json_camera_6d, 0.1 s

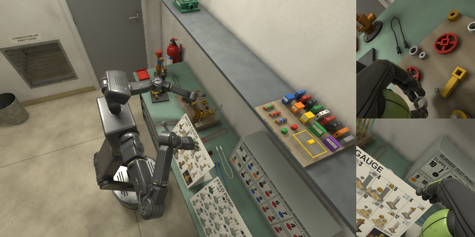R 36 165 1016, -5 61 79, 91 -30 28, 96, tips 15 -12 123, 21 106 124, 4 106 125, -13 107 122, -28 104 102. L 93 -136 1662, -4 59 80, 28 78 -56, 15, tips 15 -30 125, 24 -60 126, 6 -60 125, -10 -40 60, -21 -40 54. Base. Camera 2114, 4 -60 -80
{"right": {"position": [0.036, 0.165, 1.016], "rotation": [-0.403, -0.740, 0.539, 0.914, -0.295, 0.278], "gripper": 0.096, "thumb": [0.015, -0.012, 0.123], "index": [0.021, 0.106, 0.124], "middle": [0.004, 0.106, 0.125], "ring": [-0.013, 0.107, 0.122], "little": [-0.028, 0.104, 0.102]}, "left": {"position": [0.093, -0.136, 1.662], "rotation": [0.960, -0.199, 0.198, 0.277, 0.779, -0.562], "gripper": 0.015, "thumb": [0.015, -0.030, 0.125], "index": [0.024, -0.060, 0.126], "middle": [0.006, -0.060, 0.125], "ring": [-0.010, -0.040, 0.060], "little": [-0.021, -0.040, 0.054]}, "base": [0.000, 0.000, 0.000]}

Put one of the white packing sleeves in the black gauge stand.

{"right": {"position": [0.036, 0.165, 1.016], "rotation": [-0.403, -0.740, 0.539, 0.914, -0.295, 0.278], "gripper": 0.096, "thumb": [0.015, -0.012, 0.123], "index": [0.021, 0.106, 0.124], "middle": [0.004, 0.106, 0.125], "ring": [-0.013, 0.107, 0.122], "little": [-0.028, 0.104, 0.102]}, "left": {"position": [0.093, -0.144, 1.652], "rotation": [0.960, -0.198, 0.198, 0.277, 0.779, -0.562], "gripper": 0.001, "thumb": [0.016, -0.042, 0.121], "index": [0.023, -0.053, 0.123], "middle": [0.006, -0.054, 0.123], "ring": [-0.010, -0.041, 0.057], "little": [-0.021, -0.041, 0.052]}, "base": [0.000, 0.000, 0.000]}
